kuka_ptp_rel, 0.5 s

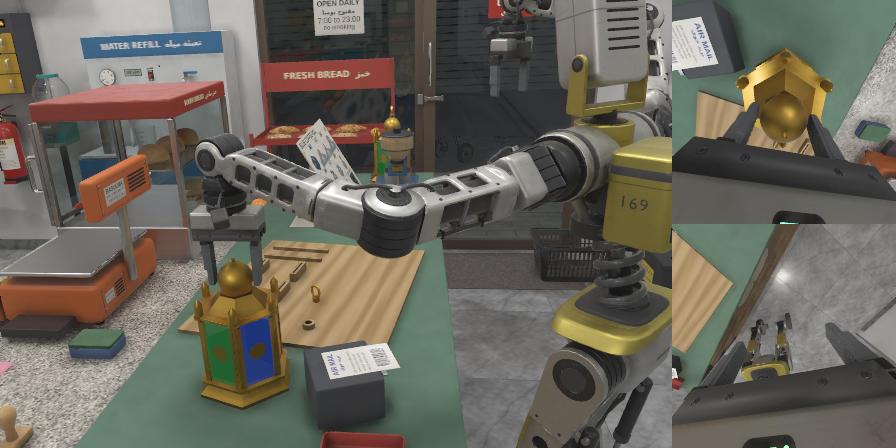R joints 154 37 -126 90 -43 101 -139, 388 -217 416, 0 0 -100, 0 -100 0, 110. L joints 54 87 -36 69 -98 106 112, 337 631 203, 0 0 -100, 75 66 0, 67. Torso joints 465. Base. Camera -445 1040 603, 73 -59 -34, -64 -76 -5

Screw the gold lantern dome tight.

L: PTP_REL {A1 -0.07, A2 0.13, A3 -0.01, A4 0.06, A5 0.18, A6 -0.22, A7 0.32}
L: GRIP(45.9)
